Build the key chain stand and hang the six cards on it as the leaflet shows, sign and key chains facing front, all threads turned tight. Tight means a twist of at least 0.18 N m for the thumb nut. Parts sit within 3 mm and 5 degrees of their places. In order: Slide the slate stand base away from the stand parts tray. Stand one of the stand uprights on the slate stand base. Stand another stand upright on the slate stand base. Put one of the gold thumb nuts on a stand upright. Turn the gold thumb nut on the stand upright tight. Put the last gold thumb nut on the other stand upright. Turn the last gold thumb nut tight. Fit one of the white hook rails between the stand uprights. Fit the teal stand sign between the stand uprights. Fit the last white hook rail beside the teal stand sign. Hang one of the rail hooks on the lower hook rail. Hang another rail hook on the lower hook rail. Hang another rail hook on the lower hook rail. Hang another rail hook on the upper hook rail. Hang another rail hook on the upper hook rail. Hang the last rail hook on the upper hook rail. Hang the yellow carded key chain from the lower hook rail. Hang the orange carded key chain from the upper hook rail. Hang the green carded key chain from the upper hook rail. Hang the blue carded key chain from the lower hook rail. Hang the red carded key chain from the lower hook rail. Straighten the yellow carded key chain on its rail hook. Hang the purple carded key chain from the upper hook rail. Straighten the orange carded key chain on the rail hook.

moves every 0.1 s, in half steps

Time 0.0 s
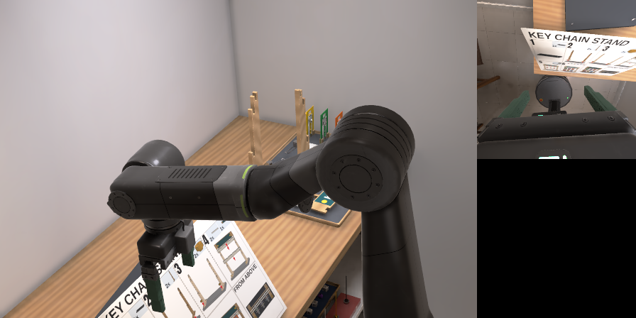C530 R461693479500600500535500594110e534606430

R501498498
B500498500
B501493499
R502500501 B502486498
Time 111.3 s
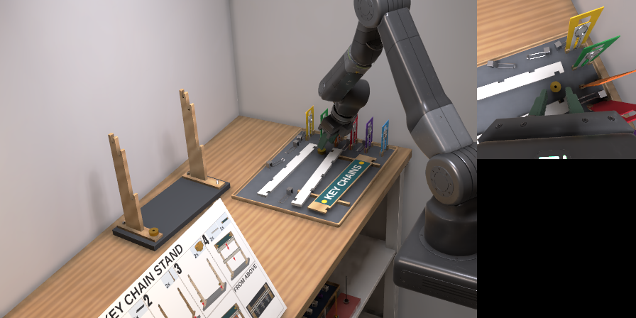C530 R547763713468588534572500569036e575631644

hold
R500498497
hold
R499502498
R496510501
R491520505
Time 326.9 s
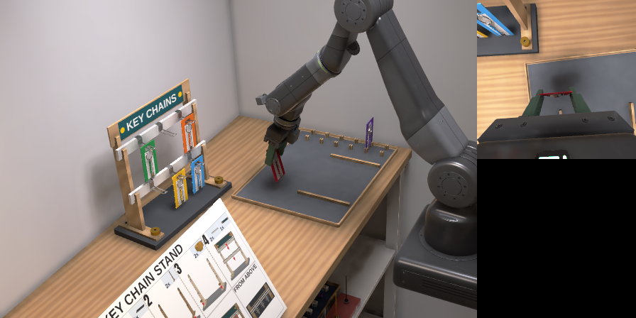C530 R504748669473595517554500584051e559622614

R396502416505502509500
R397500418507502512500
R397498418507502512500
R396498419506500513500
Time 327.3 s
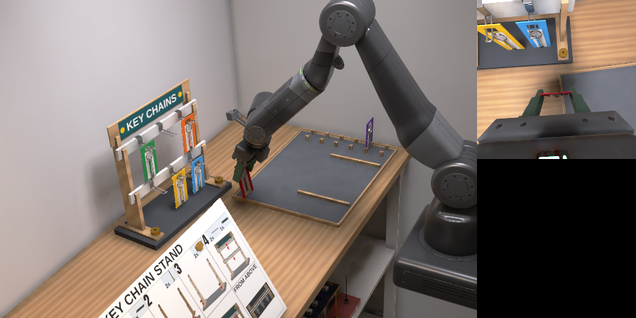C530 R485749654468592521555499583051e549625603

R395500418506500513500
R396500419507502512500
R396500419507502512500
R397500423506502513500
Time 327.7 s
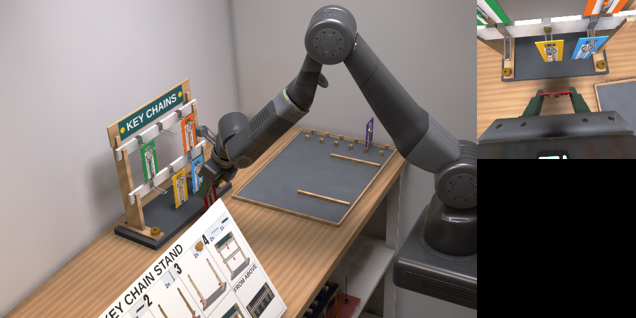C530 R459749634461588527556500583051e540630593

R401500435506500513500
R412498452506500511500
R434498483
R458498508
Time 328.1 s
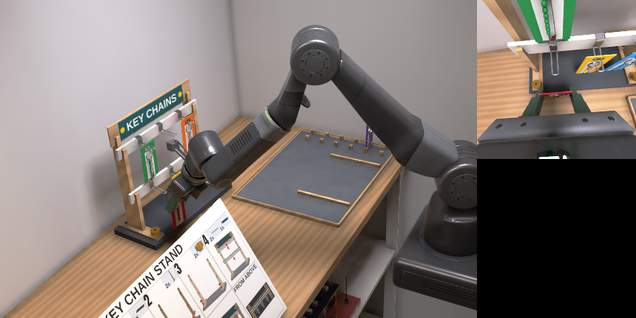C530 R440749624455584531556500583051e531638587

R481498515
hold
hold
hold
hold
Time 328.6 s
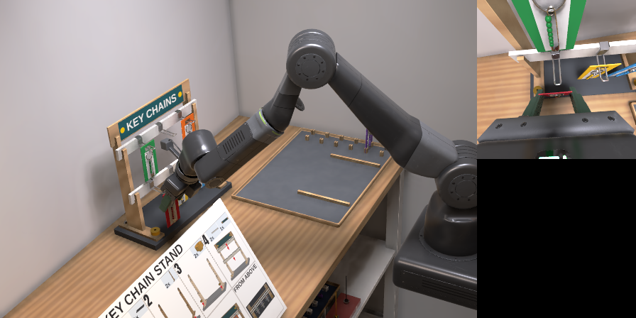C530 R438749626455584530556500583051e530639588

hold
R504498502
R505496503
R504496505
hold
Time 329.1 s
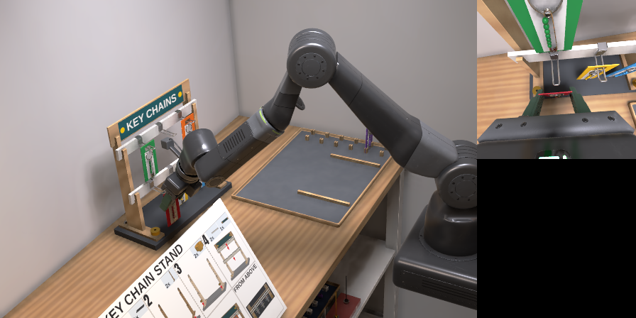C530 R438749626455584530556500583051e530639588

hold
hold
R500498503500502500500
R495498507
R489500511498502501500
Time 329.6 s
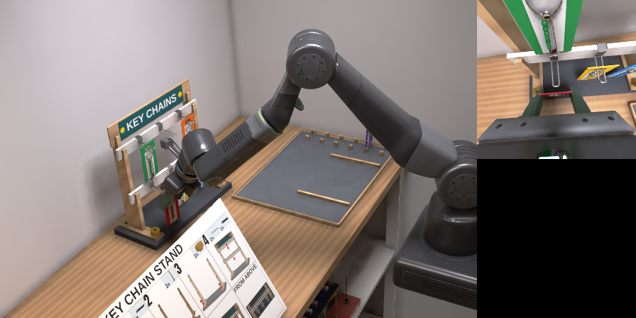C530 R437749627455584531557500582051e530639589

R484498515497502500500
R481498515
R481498515
R481500515
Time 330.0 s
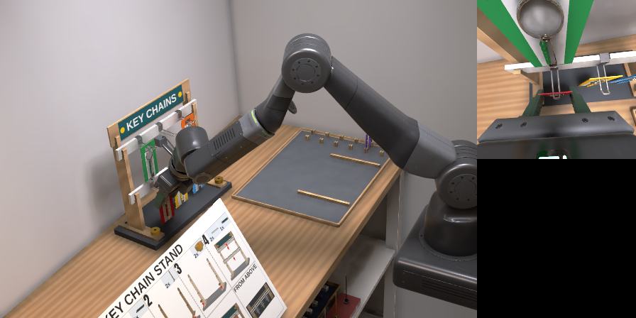C530 R433749629456585530558501582051e527642590

R483500514501500502500
R487502510
R495504507
hold
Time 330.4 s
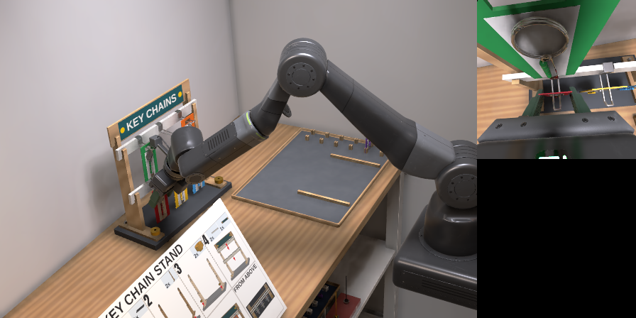C530 R430750632456584531558501581051e525645591

R501498502
hold
hold
R503498500500500500512
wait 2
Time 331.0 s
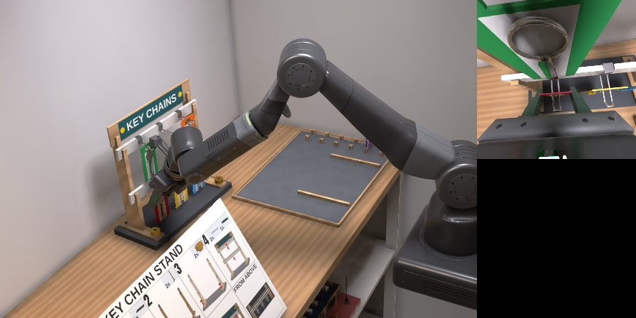C530 R430750632456584531558501582062e525645591

hold
hold
hold
hold
R511498494
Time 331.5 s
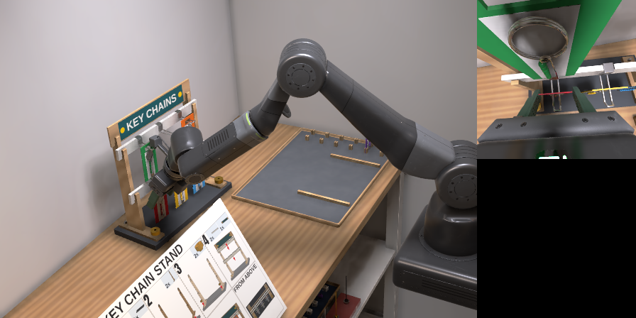C530 R430750632456584531558501581063e525645591

R521498488
R536498487
R547498491
R552498515501500502500
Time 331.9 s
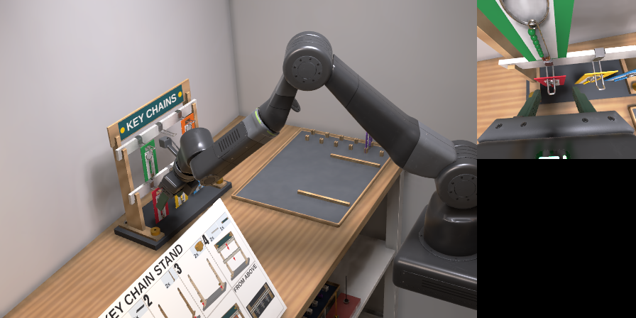C530 R437750630455584531558501582063e528641590

R551498539502498503500
R547498557502498503500
R540498560504498502500
R523498555
